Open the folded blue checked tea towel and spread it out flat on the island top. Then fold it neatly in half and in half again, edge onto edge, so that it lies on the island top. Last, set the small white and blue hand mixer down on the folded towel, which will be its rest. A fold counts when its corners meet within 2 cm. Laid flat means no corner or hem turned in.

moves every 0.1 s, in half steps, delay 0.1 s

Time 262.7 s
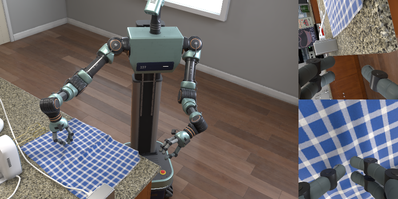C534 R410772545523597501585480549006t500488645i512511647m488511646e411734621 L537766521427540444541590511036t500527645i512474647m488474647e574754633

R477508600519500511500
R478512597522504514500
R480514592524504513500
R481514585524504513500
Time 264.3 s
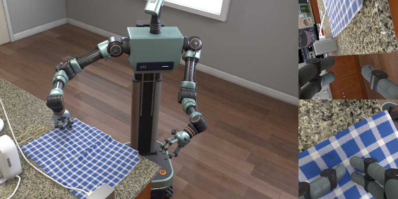C534 R401781582506595530590482541006t500488645i512511647m488511646e393726645 L537766521427540444541590511036t500527645i512474647m488474647e574754633

R502500504
R502504504
R502508504
R502508504
R502508504
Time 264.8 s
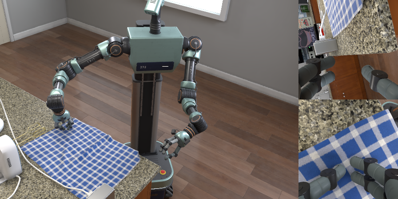C534 R401782582506595530590482541006t500488645i512511647m488511646e394727645 L537766521427540444541590511036t500527645i512474647m488474647e574754633

R502496504
hold
Rt500499501
hold
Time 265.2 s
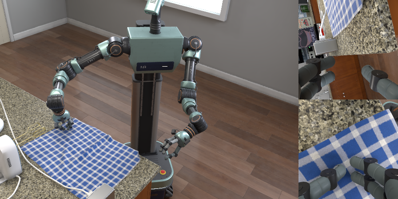C534 R401782582506595530590482541005t500488645i512511647m488511646e394727645 L537766521427540444541590511036t500527645i512474647m488474647e574754633

hold
hold
R504500503
R504506503
R502508504
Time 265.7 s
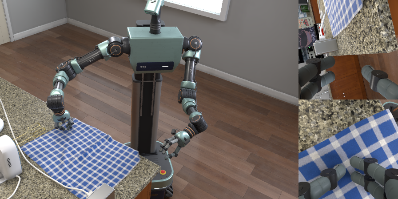C534 R401782582505595530590482541005t500488645i512511647m488511646e394727645 L537766521427540444541590511036t500527645i512474647m488474647e574754633

R504508503499500498500
R499506503
R490506503
R483506502
